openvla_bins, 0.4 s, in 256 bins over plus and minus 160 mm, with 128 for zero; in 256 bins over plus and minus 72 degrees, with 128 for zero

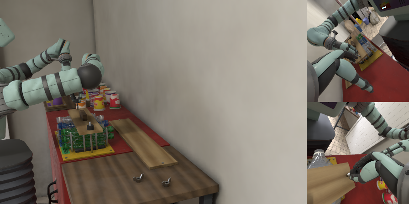R -356 -11 1491, 2 97 25, -84 -12 54, 18, tips 12 22 105, 18 51 106, 4 54 106. L -429 -90 1597, 2 97 25, -44 -21 87, 81, tips 13 10 103, 18 -89 104, 3 -89 106. Base. Camera 506, -2 -97 -25

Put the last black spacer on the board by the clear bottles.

128 128 127 128 128 128 8 128 128 128 128 128 128 128 128 128 128 128 128 128 128 128 255 128 128 128 128 128 128 128 128 128 128 128 128
